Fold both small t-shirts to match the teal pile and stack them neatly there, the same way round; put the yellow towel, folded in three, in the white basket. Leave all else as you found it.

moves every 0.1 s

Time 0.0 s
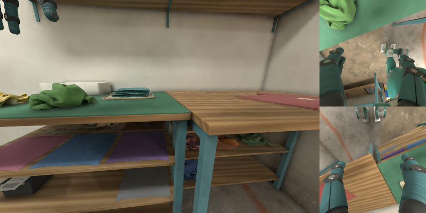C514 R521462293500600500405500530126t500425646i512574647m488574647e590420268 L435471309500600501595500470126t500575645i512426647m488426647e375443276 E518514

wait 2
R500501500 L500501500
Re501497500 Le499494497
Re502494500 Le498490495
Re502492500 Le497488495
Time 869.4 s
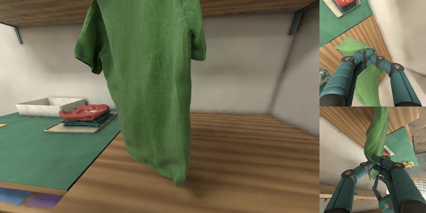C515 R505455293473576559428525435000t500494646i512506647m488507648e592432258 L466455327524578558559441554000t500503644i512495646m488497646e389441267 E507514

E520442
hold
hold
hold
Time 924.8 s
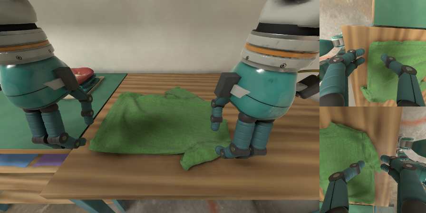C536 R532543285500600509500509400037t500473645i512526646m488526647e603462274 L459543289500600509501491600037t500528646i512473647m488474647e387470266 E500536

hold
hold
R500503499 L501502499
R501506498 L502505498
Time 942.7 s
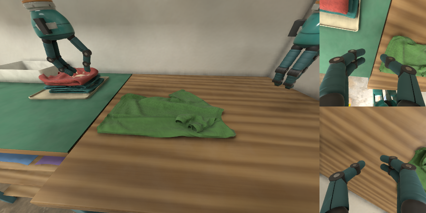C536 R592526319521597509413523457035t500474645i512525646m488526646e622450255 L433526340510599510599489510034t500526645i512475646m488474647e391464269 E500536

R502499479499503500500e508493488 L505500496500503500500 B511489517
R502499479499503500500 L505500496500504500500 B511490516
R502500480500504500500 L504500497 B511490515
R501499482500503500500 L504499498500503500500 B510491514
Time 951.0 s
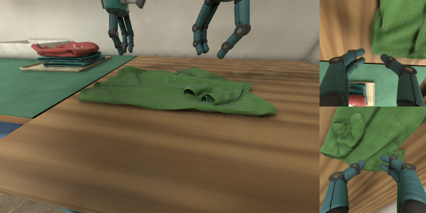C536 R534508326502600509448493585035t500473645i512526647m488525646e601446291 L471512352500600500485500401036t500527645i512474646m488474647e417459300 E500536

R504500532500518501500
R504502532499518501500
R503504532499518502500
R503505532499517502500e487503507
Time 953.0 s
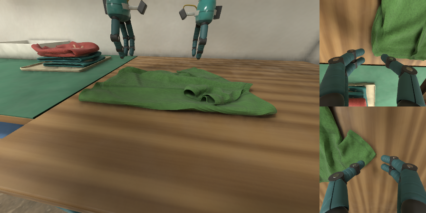C536 R537517362500600500516500599038t500472645i512527646m488527646e580455301 L471515353499600497485497401037t500528645i512473646m488474647e419461301 E500536

R498511504495500501500 L502515505496500500500
R499513504495500500500 L501516504495500501500
R500514503495500500500 L500516503496500501500
R500514501 L501516501497500501500
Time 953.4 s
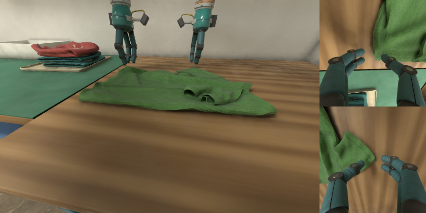C536 R537523364499600492516508598038t500472645i512527646m488527646e572460303 L471522355498599490485490402038t500528645i512473646m488473647e425464302 E500536

R500514500498500501500 L500516501
R500514500 L500514500499500500500
R499512500 L500512500
R500509500 L500509500
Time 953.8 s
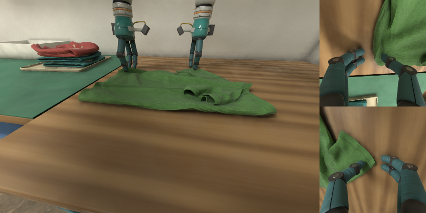C536 R536528364498599490516510598038t500472645i512527646m488527646e571463303 L471528355498599488485488402038t500528645i512473646m488473647e427467302 E500536

R500507500 L500507500
R500507500i500501501
Rm500501501
R500507499 Li500499501m500498501
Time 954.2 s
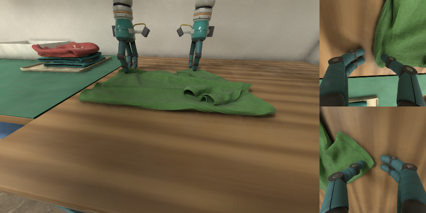C536 R537529365498600491516509598037t500472645i512525645m488526646e571464303 L471529355498599489485489402037t500528645i512474646m488474646e427468303 E500536

Rm500502502
Rt500504500i500498501m500498501 Lt500496500i500502501m500503501
R500507497i500497501m500497501 L500505498i500504500m500504500
R500507496497499500500t500504500i500497501m500497501 L500505497497500501500t500495500
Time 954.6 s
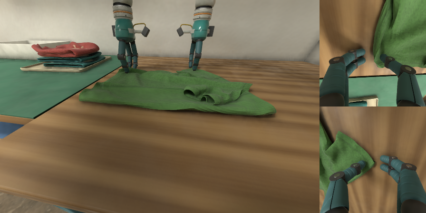C536 R537529364498600492516508598033t500475645i512525646m488525646e571463303 L472529355498599489485489402032t500525645i512476646m488476646e427468302 E500536

R499507495496499500500t500504500i500496501m500496501 L499505496496500501500t500495500i500504500m500504500
R499507494496500500500t500504500 L499505495496501501500t500496500i500503501m500504501
R499507494496500500500t500504500i500496500m500496500 L499505495496501500500t500495500i500503501
R500507494496500500500t500504500i500496500m500496500 L499505495496500501500t500496500i500503501m500503501
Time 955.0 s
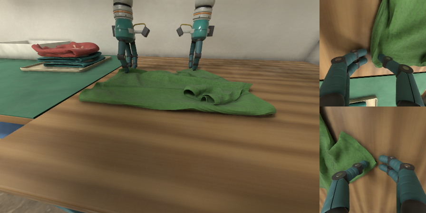C536 R536529363498599489516511598025t500480645i512521646m488522646e571463303 L471529354498599485484485402023t500519645i512479646m488480646e427468303 E500536

R500507494495500500500t500504500i500496500m500496500 L499505495t500496500i500504500m500504500
R500507494495500501500t500504501m500496501 L499505495t500496500m500504500
R499507494495500501500t500504500i500497501m500497501 L498504495498500500500t500496501i500503501m500504501
R500507494496500500500t500505500i500497501m500497501 Lt500496500i500503501m500503501
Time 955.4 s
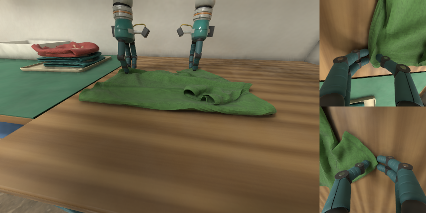C536 R536529362497599485516516597016t500484646i512517646m488517646e569464303 L471529352497599484485484403014t500515646i512483646m488485646e427468302 E500536

R499506494t500505500i500497501m500497501 L499503496t500495500i500503501m500503501
R500506494t500505500i500497501m500497501e501499501 L499503495t500494500i500504501m500504501
R500506495t500505500i500497501m500497501 L499503496i500504500m500504500
R500506496498500500500t500505500i500497501m500497501 L499503497t500495500i500504500m500505500
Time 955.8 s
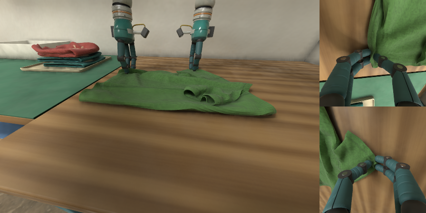C536 R536529360497599484516516597006t500490646i512513646m488513646e570463303 L471529351497599483485483403003t500509646i512488646m488489647e426468302 E500536

Rt500505500i500497501m500497501 Lt500494500i500504500m500505500
Rt500505500i500497501m500497501 Li500504500m500505500
Rt500505500i500497501m500497501 Lt500494499i500504500m500505500
Rt500505500i500497501m500496501 Lt500498499i500505500m500506500
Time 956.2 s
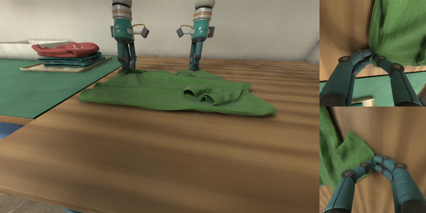C536 R536529360497599483516517597000t500494646i512509646m488509646e570463303 L471529351497599483485483403000t500507647i512490647m488492647e426468302 E500536

Ri500496500m500496500 Li500505500
R500506498t500502499i500495500m500495500 Li500506500m500502499
R500506498i500494500m500494500 Li500506500
Li500507499
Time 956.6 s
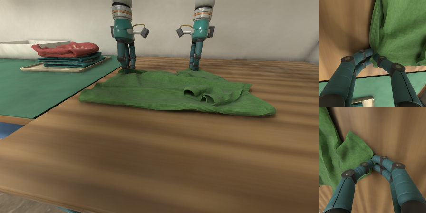C536 R536529360497599483516517597000t500493647i512507647m488507647e570463303 L471529351497599483485483403000t500508647i512494648m488493647e426468302 E500536

Ri500494500m500494500 Lt500492497i500505498m500505498
Rt500508497i500495498m500495498 Lt500482491i500512494m500514494
Rt500519491i500488494m500487494 Lt500473484i500519489m500521490
Rt500529483i500481489m500480489 Lt500471481i500522487m500522488
Rt500531480i500478487m500478487 Li500522488
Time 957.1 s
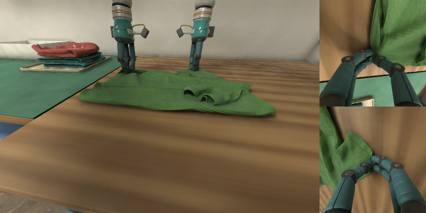C536 R536529360497598483516517597000t500494647i512504647m488505647e570463303 L471529351497599483485483403000t500507646i512495647m488495647e426468302 E500536

Rt500530481i500479488
Rm500478488 Lt500472482
R500504499 L500501500i500521488
R500502498 L500501499
R500500496501500500500 L500500498
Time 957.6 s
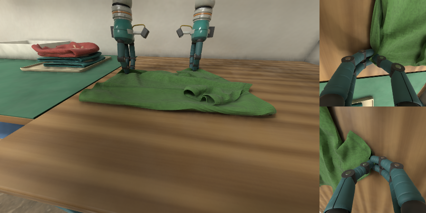C536 R536529359497598482516518597000t500495646i512503646m488505647e570463303 L471529350497598483485483403000t500507646i512495647m488495646e425468302 E500536

R499496494 L499498498501500500500
R499492493501500500500 L499497497
R498489492502500500500 L500496496
R499489491 L500496496501500500500
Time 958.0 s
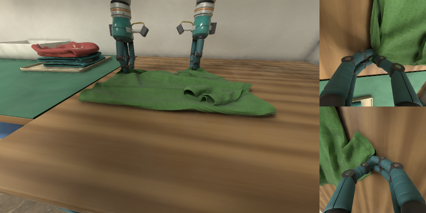C536 R535526357498599485516515598000t500495646i512503646m488505647e576461302 L471528349497599484484484403000t500507646i512495647m488495646e423468302 E500536

R499489490502500499500 L500495496
R499488490 L500496496
R498488491501500500500 L500496496501500500500
R498489490501500500500 L500496496
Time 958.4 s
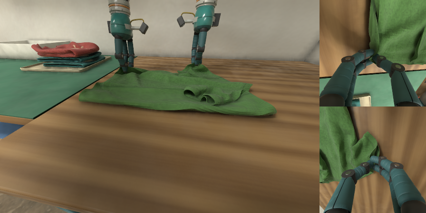C536 R535521352498599487516513598000t500495646i512503646m488505647e581458301 L471526347497599486485485402000t500507646i512495647m488495646e421467301 E500536

R499490490502500500500 L499496496501500499500
R499490490 L499496496
R498490490501500500500 L499496496501500500500
R498489490501500500500 L500496496501500500500
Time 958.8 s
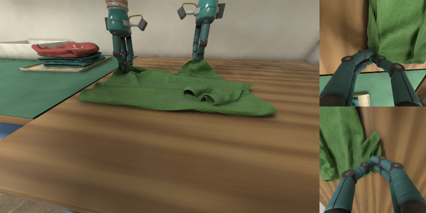C536 R534516348498599490516510598000t500495646i512503646m488505647e586455299 L470524346498599487484487402000t500507646i512495647m488495646e418466300 E500536

R498489490502500500500 L500496496502500500500
R498490489e508489496 L499497496
R498490489501500499500e507489496 L499497496502500500500
R499490489501500499500 L499496496
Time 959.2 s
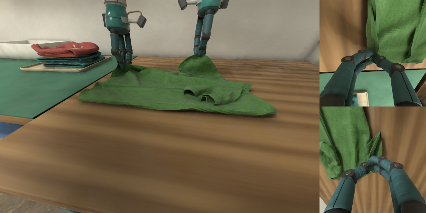C536 R533511344499600492516508598000t500495646i512503646m488505647e589450298 L470522344498599490484490402000t500507646i512495647m488495646e416465300 E500536

R499490489502500500500 L500496496501500499500
R498490489 L500496496502500499500
R498491489501500500500 L500497496
R498490488501500499500 L499496496501500500500
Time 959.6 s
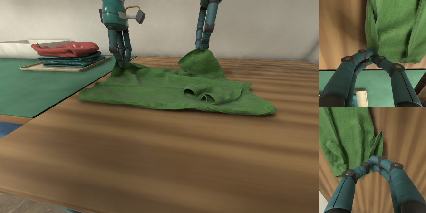C536 R532507339499600495516505599000t500495646i512502646m488505647e592448296 L470520343499600492485492401000t500507646i512495647m488495646e413464299 E500536

R498490488502500499500 L499496496502500500500
R498491488502500500500 L499496496
R498491488 L500497496501500500500
R499491490501500500500 L500497497501500500500
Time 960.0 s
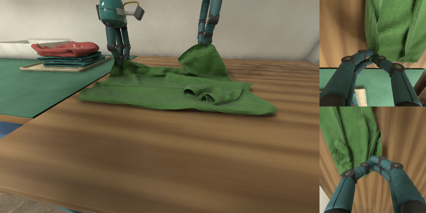C536 R532503334500600497516503599000t500495646i512502645m488505647e594445295 L470519341499600494485494401000t500507646i512495647m488495646e411463298 E500536

R498493491 L500497497502500500500
R498495492501500500500 L499498498
R499496494 L500499498
R500497496 L500500499500500499500
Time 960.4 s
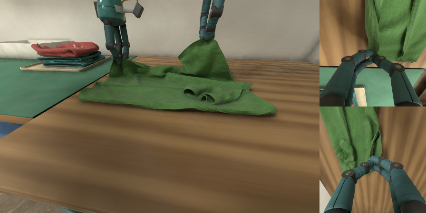C536 R531500330500600499516501599000t500495646i512502645m488505647e596444294 L470518340499600496485496401000t500507646i512495647m488495646e410463298 E500536

hold
hold
hold
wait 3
R500499500 L500499500
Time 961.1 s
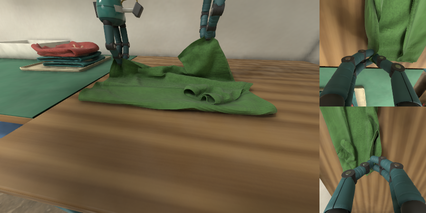C536 R531500330500600499516501599000t500495646i512502645m488505647e596444294 L470518340500600496485496401000t500507646i512495647m488495646e409463297 E500536

R501497500501500500500 L499497500501500500500
R501495501 L498495501
R502494501 L498494501501500500500
R502493500 L498493501501500500500
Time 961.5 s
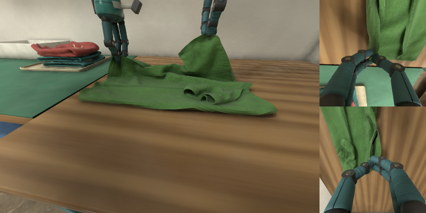C536 R532498330500600500516500599000t500495646i512502645m488505647e596443293 L469516340500600498485498401000t500507646i512495647m488495646e409462297 E500536

R503492500 L498493501501500500500
R503492500 L498493500501500500500
R503493500 L498494500501500500500
R502495500 L498495501501500500500
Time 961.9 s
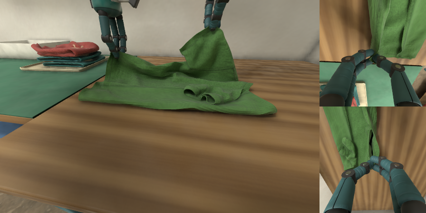C536 R533495330500600500516500599000t500495646i512502645m488505647e597441293 L468513340500600499485499401000t500507646i512495647m488495646e408460297 E500536

R501497501i500481490 L498497501
hold
R500499500
hold
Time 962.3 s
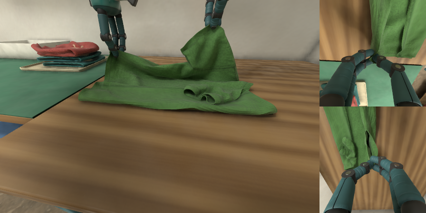C536 R533494330500600500516500599000t500495646i512502645m488505647e597441292 L468512341500600500485500401000t500507646i512495647m488495646e407460297 E500536

hold
hold
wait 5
R500502498 L500500499
R499503496 L500501498
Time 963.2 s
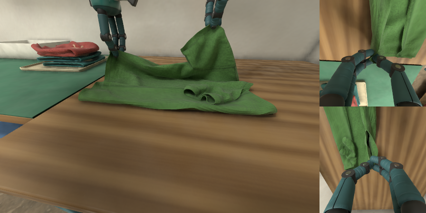C536 R533494330500600500516500599000t500495646i512502645m488505647e597441292 L468512340500600500485500401000t500507646i512495647m488495646e407460297 E500536

R499505494 L500502497
R499506492 L499502497
R498508490 L499503496
R498509488501500500500 L499504495
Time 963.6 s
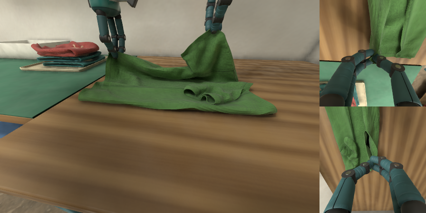C536 R533497327500600500516500599000t500495646i512502645m488505647e598442292 L467513339500600500485500401000t500507646i512495647m488495646e406461296 E500536

R498510487e503499498 L499505494
R498510487 L499504494e496498498
R498509488501500500500 L500504495
R499510488 L500503496
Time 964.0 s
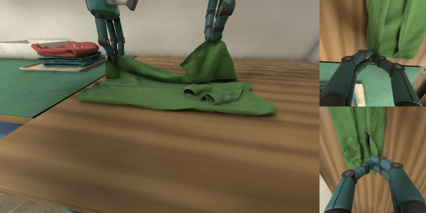C536 R532501322500600502516498599000t500495646i512502645m488505647e600442291 L467515337500600500485500401000t500507646i512495647m488495646e405460295 E500536

R498511488 L499506494500500500500
R498510488 L498505494
R498510488501500500500 L499504495
R498510488 L500504495
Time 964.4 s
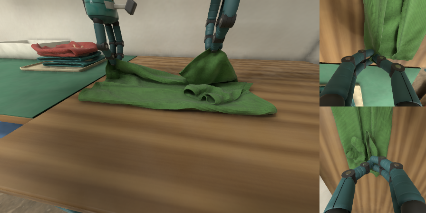C536 R531505316500600502516498599000t500495646i512502645m488505647e601444291 L467517334500600500485500401000t500507646i512495647m488495646e403461294 E500536

R498510488 L499505495
R498510488501500499500 L499505494
R498510488 L499505494501500500500
R498510488501500500500 L499505494
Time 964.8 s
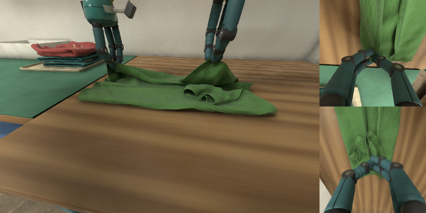C536 R530510311501600504516496599000t500495646i512502645m488505647e602445291 L466519332500600501485501401000t500507646i512495647m488495646e402462294 E500536

R498511489 L499505494501500500500
R499511489501500500500 L499505495
R499511488 L499505495501500499500
R498510488501500500500 L499505494
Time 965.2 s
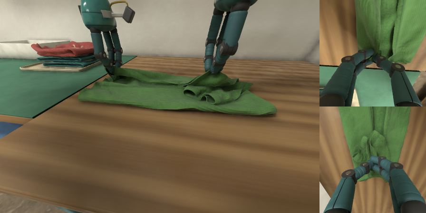C536 R530514306501600505516495599000t500495646i512502645m488505647e602448291 L466521330500600502485502401000t500507646i512495647m488495646e400463292 E500536

R498511489 L500506494501500500500
R498511489501500500500 L500506494501500500500
R499511489 L499506494501500500500
R499510489501500500500 L499505495501500500500
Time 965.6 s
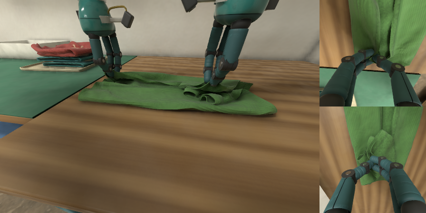C536 R529519302501600507516493599000t500495646i512502645m488505647e602450292 L466524327500600504485504401000t500507646i512495647m488495646e398464291 E500536

R499509490501500500500 L499505495501500500500
R499508491 L500504495
R499507493 L500503497501500500500
R499505496501500500500 L500502498
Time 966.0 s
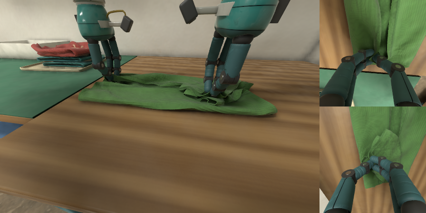C536 R528523298501600507516492598000t500495646i512502645m488505647e601452292 L466525325500600505485505401000t500507646i512495647m488495646e397465291 E500536

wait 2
R500500500
hold
R500499500
R500496500 L500500499
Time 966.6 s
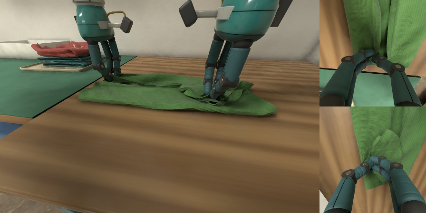C536 R528523298501600508516492598000t500495646i512502645m488505647e601452292 L466526325500600505485505401000t500507646i512495647m488495646e397465291 E500536

R500493500 L500499498
R500495500
hold
hold
R500500499 L499499499
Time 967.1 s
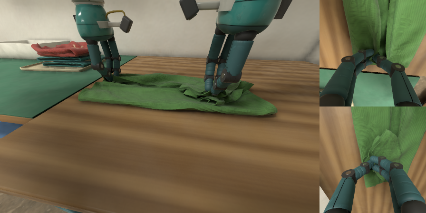C536 R528521298501600508516491598000t500495646i512502645m488505647e601451292 L466526325500600505485505401000t500507646i512495647m488495646e397465290 E500536

R500499497t500522486i500487493m500483491 L499499498t500478486i500516491m500516491
R500499497t500503495i500503498m500500497 L499499497t500496495i500500497m500500497
R500500497t500485499i500518501m500515500 L500500497t500514499i500485500m500485500
R499500497t500480500i500522502m500519501 L500499497t500518500i500481501m500481501
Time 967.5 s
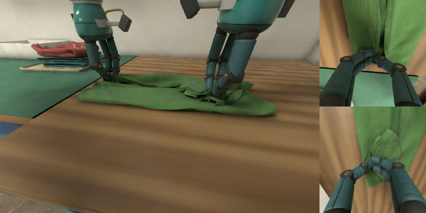C536 R528521296501600508516491598000t500493644i512506645m488508645e601451292 L465525324501600505485505401000t500508644i512492645m488493645e396465290 E500536

R499499497t500478501i500522502m500519501 L500499497t500520501i500481501m500480501
R499499497t500489501i500511501m500510501 L499499497t500510501i500490501m500490501
R500500497t500497500i500503500m500503500 L499500497t500503500i500497500
R500500497e499496500 L500500497
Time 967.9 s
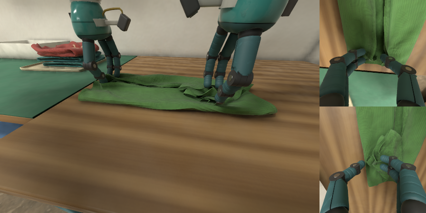C536 R528521295501600508516491598034t500474646i512525647m488525647e601451292 L465525322500600505485505401034t500526645i512475647m488475647e396465290 E500536

R500499498 L500499497m500501500
R499499498 L499499497
R499499497 L499500497
L500500498
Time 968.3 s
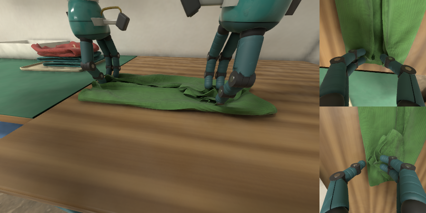C536 R528521294501600508516491598033t500474645i512524647m488524647e600450292 L465525321501600505485505401033t500526645i512476647m488476647e395465289 E500536

hold
hold
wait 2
R500495499 L500494499
R500488498 L500488499
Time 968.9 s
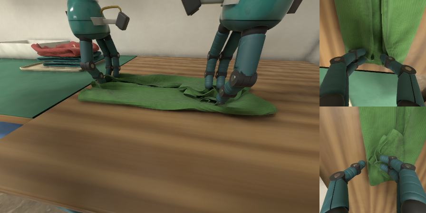C536 R528520294501600508516491598033t500474645i512524647m488524647e600449292 L465524321500600505485505401033t500526645i512476647m488476647e395464289 E500536

R500482498 L500482498
R500478498500499499500 L499478498
R502477500499495499500 L499477500500497500500
R505479501499491498500 L499477502500494499500
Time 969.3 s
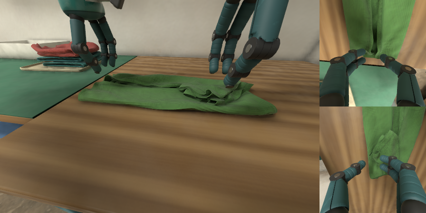C536 R528511293502600508513492599033t500474645i512524647m488524647e601444291 L465515320501600506486506401033t500526645i512476647m488476647e395460289 E500536

R513481503499487497500 L497480506500491499500
R521483505499484496500 L494481510500489499500
R529485506500482496500 L492484513500488500500
R534488506500482496500 L491486515501488500500
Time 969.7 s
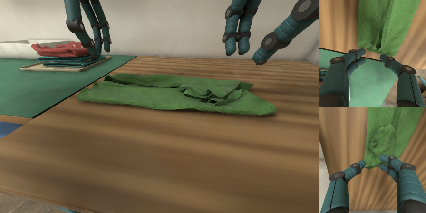C536 R536503295505600508490492599033t500475645i512524647m488524647e608441285 L462507324501600506502506400033t500526645i512476647m488476647e394456289 E500536

R536490506499483496500 L491487515501488499500
R536491507499483496500 L490488513501488499500
R534493506499483495500e521494475 L489490511500487499500
R532494505498483495500 L489492509500486498500
